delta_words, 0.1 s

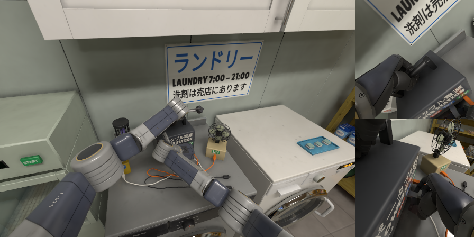R 25 594 549, -12 88 46, 94 -5 34, 4, tips 18 33 107, 18 59 108, 6 45 63, -10 42 56, -22 41 51. L -24 468 626, -7 98 18, 19 19 -96, 0, tips 16 -47 121, 20 -54 125, 5 -46 123, -11 -45 120, -27 -53 109. Base. Camera 1463, 0 57 82, 100 0 0

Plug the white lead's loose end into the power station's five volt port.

R right 1 down 2 near 1 tipaway 0 close 4t501518489i504483488m500500501r500500500l500500500 L left 1 down 12 tipnear 1t504476486i500518492m500505497r500500500l500502499 B500500500
